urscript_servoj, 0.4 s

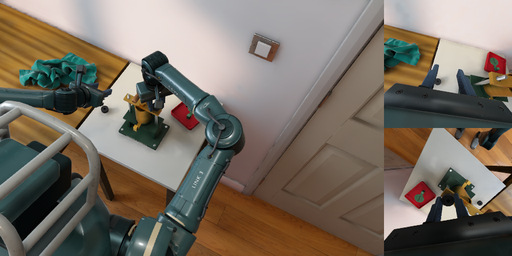R joints 105 15 -107 77 -73 81 -162, 518 -50 214, 0 0 -100, -65 76 0, 28. L joints 78 50 -93 117 -151 63 76, 546 164 168, 76 -10 -64, -14 -99 0, 45. Torso joints 414. Base. Camera -45 -272 1138, 49 8 -87, 30 -95 9
servoj([1.8369, 0.2642, -1.8729, 1.3422, -1.2654, 1.4136, -2.8328]) # right
rq_move(190) # right
servoj([1.3657, 0.8728, -1.6283, 2.0468, -2.6345, 1.0995, 1.3221]) # left
rq_move(151) # left
set_torso([0.414])
set_base([0.000, 0.000, 0.0000])

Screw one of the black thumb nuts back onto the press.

servoj([1.8290, 0.2665, -1.8766, 1.3483, -1.2713, 1.4053, -2.8287]) # right
rq_move(253) # right
set_base([0.000, 0.000, 0.0001])
